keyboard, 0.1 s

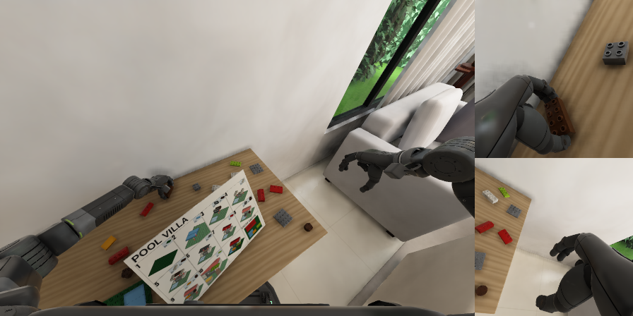R 372 414 299, 0 100 1, -26 -1 97, 69, tips 15 5 125, 24 89 126, 6 89 125, -10 40 66, -22 39 59. L -358 708 429, 0 100 1, -10 1 -100, 58, tips 15 -9 124, 24 -82 125, 7 -82 125, -10 -40 60, -21 -39 55. Base. Head 0 47. Camera 726, 0 73 68, 100 0 0

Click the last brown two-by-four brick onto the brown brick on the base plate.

R> x1 L> r8 x15
